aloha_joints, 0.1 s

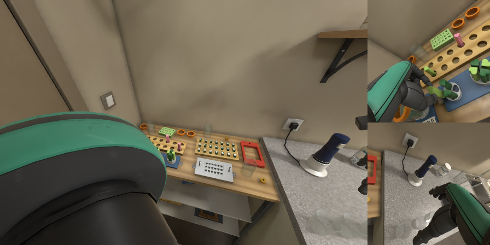R joints 83 36 -75 96 -126 81 -122, 562 -92 300, 0 0 -100, 100 0 0, 96, tips 15 -12 123, 21 106 124, 4 106 125, -13 107 122, -28 104 102. L joints -32 21 67 108 47 -72 -11, 171 655 116, 0 0 -100, -79 -61 0, 8, tips 15 -29 124, 16 -59 126, 6 -44 67, -10 -41 60, -21 -41 54. Torso joints 414. Base. Head 51 34. Camera 59 69 611, 52 64 -57, 78 -63 -1
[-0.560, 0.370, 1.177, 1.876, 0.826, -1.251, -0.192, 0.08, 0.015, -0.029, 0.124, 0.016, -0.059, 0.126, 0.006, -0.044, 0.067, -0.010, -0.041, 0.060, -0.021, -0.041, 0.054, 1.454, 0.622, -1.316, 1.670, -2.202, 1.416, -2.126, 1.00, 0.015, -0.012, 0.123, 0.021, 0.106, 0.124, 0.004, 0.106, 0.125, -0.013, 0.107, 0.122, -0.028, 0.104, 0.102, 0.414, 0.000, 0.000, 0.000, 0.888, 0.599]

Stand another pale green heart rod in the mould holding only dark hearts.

[-0.559, 0.369, 1.172, 1.875, 0.819, -1.246, -0.192, 0.00, 0.016, -0.037, 0.123, 0.016, -0.053, 0.124, 0.006, -0.044, 0.066, -0.010, -0.041, 0.059, -0.021, -0.040, 0.054, 1.454, 0.622, -1.316, 1.669, -2.202, 1.416, -2.126, 1.00, 0.015, -0.012, 0.123, 0.021, 0.106, 0.124, 0.004, 0.106, 0.125, -0.013, 0.107, 0.122, -0.028, 0.104, 0.102, 0.414, 0.000, 0.000, 0.000, 0.886, 0.600]
